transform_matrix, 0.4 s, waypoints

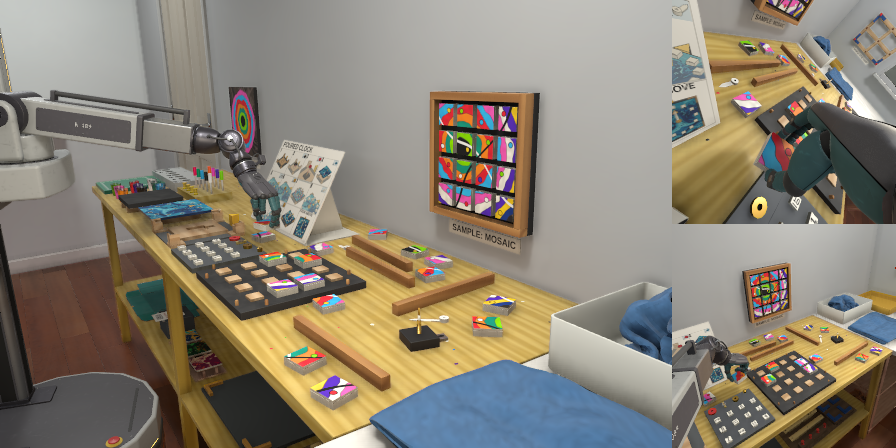R 682 -242 895, 0 0 -100, 53 -85 0, 46, tips 15 15 122, 24 75 123, 6 76 123, -8 28 67, -17 31 58. Base. Camera 530 -1751 1289, 21 94 -26, 97 -23 -4
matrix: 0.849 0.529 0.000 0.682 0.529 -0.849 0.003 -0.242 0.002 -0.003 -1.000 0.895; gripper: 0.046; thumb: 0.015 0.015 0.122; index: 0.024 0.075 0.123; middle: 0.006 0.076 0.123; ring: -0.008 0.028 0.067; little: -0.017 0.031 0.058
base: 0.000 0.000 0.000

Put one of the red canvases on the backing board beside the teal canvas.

matrix: 0.658 0.753 0.006 0.666 0.753 -0.658 -0.002 -0.277 0.002 0.006 -1.000 0.895; gripper: 0.031; thumb: 0.017 0.040 0.116; index: 0.023 0.061 0.121; middle: 0.006 0.062 0.119; ring: -0.008 0.028 0.064; little: -0.017 0.031 0.057
